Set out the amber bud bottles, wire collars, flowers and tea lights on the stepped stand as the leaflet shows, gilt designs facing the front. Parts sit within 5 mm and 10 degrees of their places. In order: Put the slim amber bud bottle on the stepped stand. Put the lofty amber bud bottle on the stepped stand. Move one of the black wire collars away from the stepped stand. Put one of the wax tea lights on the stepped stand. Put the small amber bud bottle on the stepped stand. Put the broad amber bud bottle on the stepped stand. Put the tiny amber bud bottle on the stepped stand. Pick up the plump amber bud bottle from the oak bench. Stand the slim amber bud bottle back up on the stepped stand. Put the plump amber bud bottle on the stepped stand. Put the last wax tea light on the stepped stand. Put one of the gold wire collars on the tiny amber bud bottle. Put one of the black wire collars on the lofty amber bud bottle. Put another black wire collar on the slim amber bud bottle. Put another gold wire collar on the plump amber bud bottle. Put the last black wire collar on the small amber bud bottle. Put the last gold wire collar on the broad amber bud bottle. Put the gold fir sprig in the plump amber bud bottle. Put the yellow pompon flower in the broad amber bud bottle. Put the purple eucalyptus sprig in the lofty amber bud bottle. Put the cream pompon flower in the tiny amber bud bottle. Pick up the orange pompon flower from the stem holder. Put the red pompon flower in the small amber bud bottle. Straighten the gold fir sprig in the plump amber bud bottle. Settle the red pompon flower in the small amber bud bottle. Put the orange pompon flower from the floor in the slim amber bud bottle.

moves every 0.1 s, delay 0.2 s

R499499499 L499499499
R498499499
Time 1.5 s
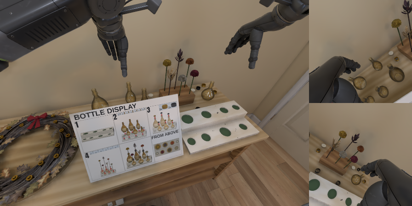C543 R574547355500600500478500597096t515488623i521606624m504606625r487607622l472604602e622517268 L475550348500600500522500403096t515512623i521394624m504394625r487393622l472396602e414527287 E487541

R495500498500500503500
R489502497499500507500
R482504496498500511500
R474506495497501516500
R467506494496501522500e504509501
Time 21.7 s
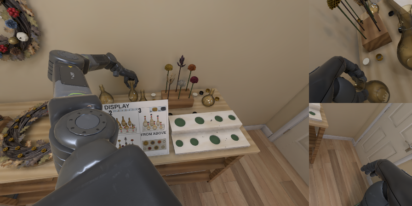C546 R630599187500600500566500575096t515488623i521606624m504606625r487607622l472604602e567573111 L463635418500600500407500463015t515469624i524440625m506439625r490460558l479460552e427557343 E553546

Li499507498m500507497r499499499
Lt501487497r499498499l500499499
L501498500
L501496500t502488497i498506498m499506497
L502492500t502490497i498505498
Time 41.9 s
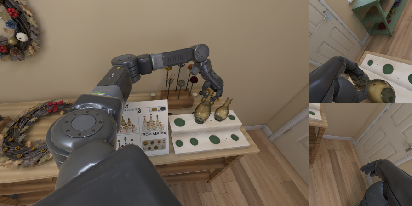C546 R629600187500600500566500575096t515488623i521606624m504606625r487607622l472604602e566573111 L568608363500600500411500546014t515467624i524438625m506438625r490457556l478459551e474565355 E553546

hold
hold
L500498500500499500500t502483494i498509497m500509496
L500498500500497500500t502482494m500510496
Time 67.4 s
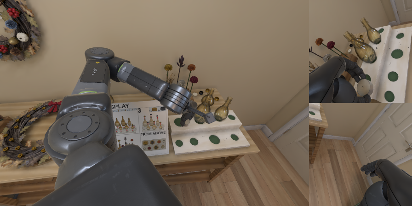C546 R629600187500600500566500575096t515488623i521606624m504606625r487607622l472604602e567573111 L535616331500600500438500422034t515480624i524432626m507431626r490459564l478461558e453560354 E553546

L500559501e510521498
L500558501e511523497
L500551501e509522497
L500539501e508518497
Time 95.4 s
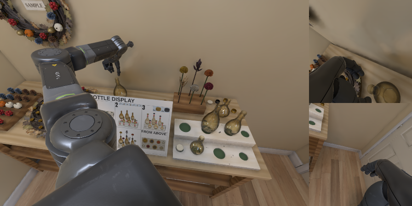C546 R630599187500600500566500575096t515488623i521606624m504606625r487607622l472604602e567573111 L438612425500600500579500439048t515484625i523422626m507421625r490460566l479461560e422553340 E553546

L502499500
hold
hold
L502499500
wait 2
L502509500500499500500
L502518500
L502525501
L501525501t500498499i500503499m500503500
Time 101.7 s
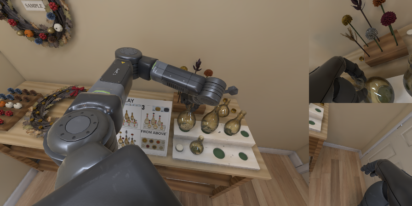C546 R629599187500600500566500575096t515488623i521606624m504606625r487607622l472604602e567573111 L544615349499600500518500402013t515466623i524440624m506436625r490457556l478458551e477559356 E553546

Lt502478491
hold
hold
hold
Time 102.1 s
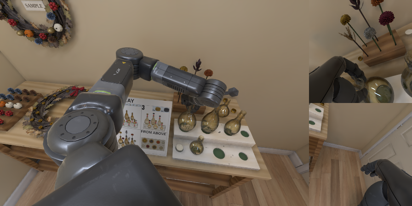C546 R629599187500600500566500575096t515488623i521606624m504606625r487607622l472604602e567573111 L545615349500600500518500402013t515466623i524440624m506436625r490457556l478458551e478560356 E553546

hold
L498499501
hold
hold
hold
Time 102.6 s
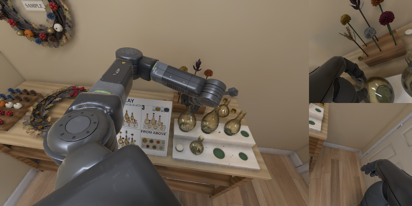C546 R629599187500600500566500575096t515488623i521606624m504606625r487607622l472604602e566573111 L544616349500600500518500402013t515466623i524440624m506436625r490457556l478458551e477560356 E553546

hold
L500499502
L500500502
L499501503
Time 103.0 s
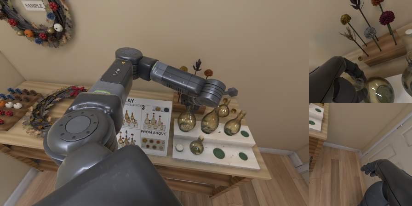C546 R629599187500600500566500575096t515488623i521606624m504606625r487607622l472604602e567573111 L544616349500600500517500402013t515466623i524440624m506436625r490457556l478458551e477560356 E553546

L499502502
L499503502
L500504501
L500504500
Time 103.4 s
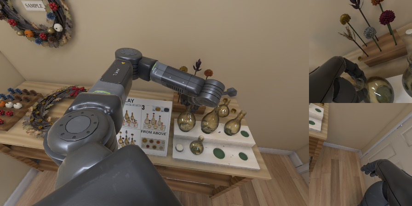C546 R629599187500600500566500575096t515488623i521606624m504606625r487607622l472604602e567573111 L544617350500600500517500402013t515466623i524440624m506436625r490457556l478458551e477560356 E553546

L500502500
hold
hold
hold
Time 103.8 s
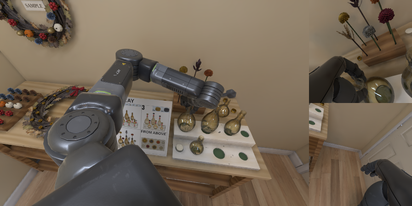C546 R629599187500600500566500575096t515488623i521606624m504606625r487607622l472604602e567573111 L544618350500600500518500402013t515466623i524440624m506436625r490457556l478458551e477561356 E553546

L499500500
L499501501t502483494i498507498m500511495
L499501501t500494498i499502499m500504498
Lt500501500i500499500m500499500
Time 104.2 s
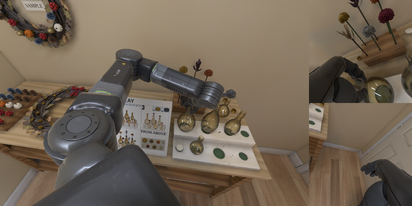C546 R629599187500600500566500575096t515488623i521606624m504606625r487607622l472604602e567573111 L544619350500600500517500402013t515466623i524440624m506436625r490457556l478458551e477561356 E553546

Lt500501500i500499500m500499500
Lt500501500i500498500m500498500
Lt500502500i500497500m500498500
Lt500506500i500493500m500494500r500501501l500501501
Lt500514500i500487500m500489500r500501502
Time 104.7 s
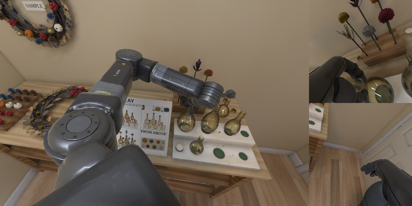C546 R629599187500600500566500575096t515488623i521606624m504606625r487607622l472604602e567573111 L544619350500600500517500402017t514469623i523439624m506434625r490457556l478458551e477561356 E553546

Lt500516500i500488500m500491500r500502506l501502505
Lt501511501i500492501r500501504l501501504
Lt501503501r500503505l501501506
Lr500502504
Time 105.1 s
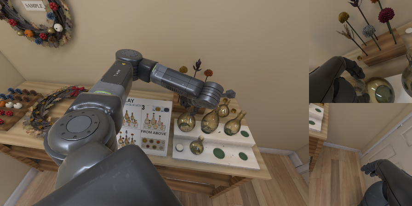C546 R629599187500600500566500575096t515488623i521606624m504606625r487607622l472604602e567573111 L544619350500600500518500402039t515480624i524427625m506425625r490458558l478460552e477561356 E553546

Lt500498500l500501504
Ll500500502
Lr500499501l500500501
Lr500499501
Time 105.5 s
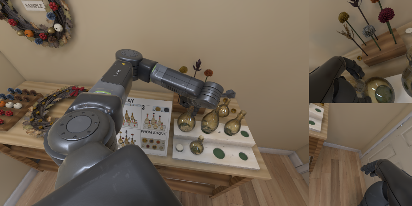C546 R629599187500600500566500575096t515488623i521606624m504606625r487607622l472604602e567573111 L544619350500600500518500402045t515483624i524424625m506423625r490461564l479461559e477561356 E553546

Lr500499501
Lr500499501
L500494500t500502500i500498500m500498500
L500483500e500489501
L500473501e500483501
L499469501e501482500
L497466502500501500500
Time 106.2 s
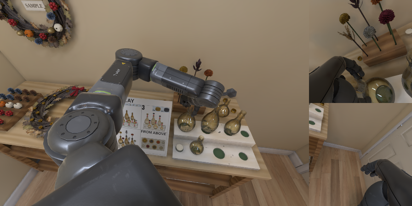C546 R629599187500600500566500575096t515488623i521606624m504606625r487607622l472604602e567573111 L544616350500600500517500402047t515484624i524423625m506422625r490460566l478461559e477559356 E553546

L492463504500503501500
L482467507500509501500
L470479512500515500500
L461489515500518500500
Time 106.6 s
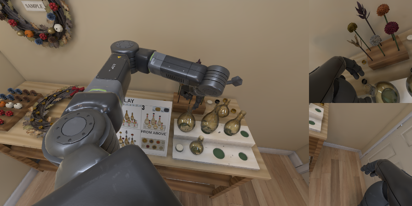C546 R629600187500600500566500575096t515488623i521606624m504606625r487607622l472604602e566573111 L543603351500600500516500401048t515485624i524422625m506421625r490460566l478461559e475553356 E553546

L457493516500520500500
L458494516500520500500
L459494516500520500500
L459494516500520500500
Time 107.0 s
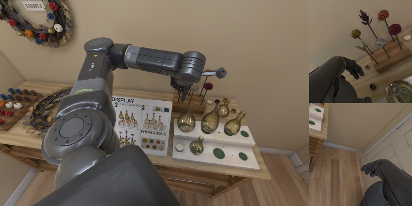C546 R629600187500600500566500575096t515488623i521606624m504606625r487607622l472604602e567573111 L529596356500600501492501400048t515485624i524422625m506421625r490460566l478461559e452551354 E553546

L460495516500520500500
L460497516500520500500
L460499516499520500500e450508457
L459502516499520501500e457510457
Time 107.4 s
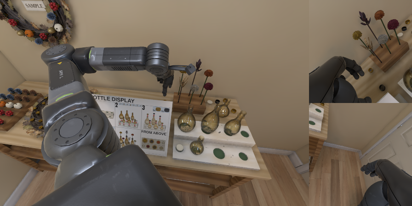C546 R630599187500600500566500575096t515488623i521606624m504606625r487607622l472604602e567573111 L513594362500600501465501406048t515485624i524422625m506421625r490460566l478461559e425553342 E553546

L460504517500520500500e464509459
L461505517500521500500e470506462
L460508516500521500500e476507465
L460510516500520500500e482507471
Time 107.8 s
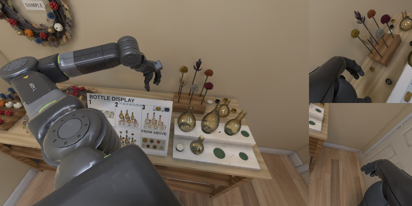C546 R630599187500600500566500575096t515488623i521606624m504606625r487607622l472604602e567573111 L496594368500600500440500420048t515485624i524422625m506421625r490460566l478461559e407555325 E553546

L460512516501520500500e487508476
L460515516500520501500
L461516516500520500500
L461519516500521500500
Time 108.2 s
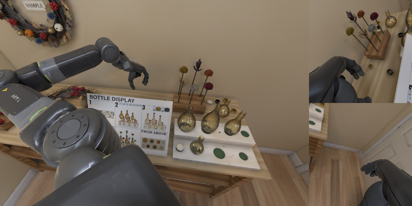C546 R630599187500600500566500575096t515488623i521606624m504606625r487607622l472604602e567573111 L480598375500600500420500440048t515485624i524422625m506421625r490460566l478461559e400559313 E553546

L460521516501521500500
L461522516501520501500e503511504
L461523516500520501500
L461522515500520501500
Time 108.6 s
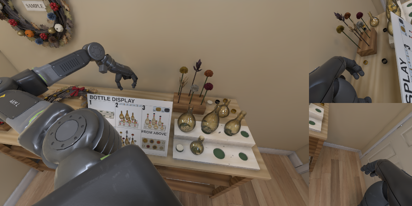C546 R630600187500600500566500575096t515488623i521606624m504606625r487607622l472604602e567573111 L463606381501600500406501465048t515485624i524422625m506421625r490460566l478461559e398562311 E553546

L460522516500521501500
L462525515500520501500
L465529514500518500500
L473530511501514500500
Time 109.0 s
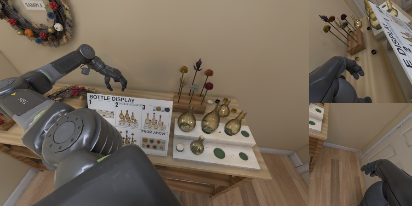C546 R630599187500600500566500575096t515488623i521606624m504606625r487607622l472604602e568573111 L446615387501600500400501492048t515485624i524422625m506421625r490460566l478461559e402564316 E553546

L485527507501508501500
L495519503
L499509500500501501500
hold
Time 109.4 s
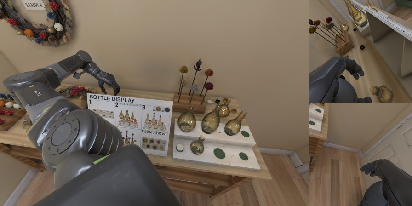C546 R630599187500600500566500575096t515488623i521606624m504606625r487607622l472604602e568573111 L435627391501600500401501512048t515485624i524422625m506421625r490460566l478461559e407564324 E553546

hold
hold
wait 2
L503499500
hold
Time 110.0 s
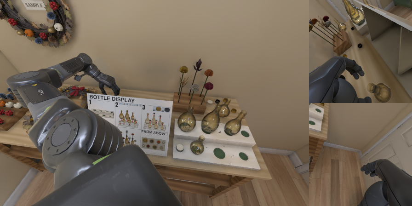C546 R630599187500600500566500575096t515488623i521606624m504606625r487607622l472604602e568573111 L435630391500600500401500513048t515485624i524422625m506421625r490460566l478461559e408564325 E553546

L503499500
hold
hold
hold
L501508499
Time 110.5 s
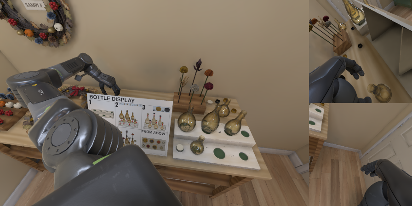C546 R630599187500600500566500575096t515488623i521606624m504606625r487607622l472604602e568573111 L435630391500600500401500513048t515485624i524422625m506421625r490460566l478461559e408564325 E553546

L501517498t500497500i500502500m500502500
L500523499t500495500
L501523500t501485498i500507499m500506499r500500498l500500498
L501521500t500497500i500502500m500501500r500501500l501500500
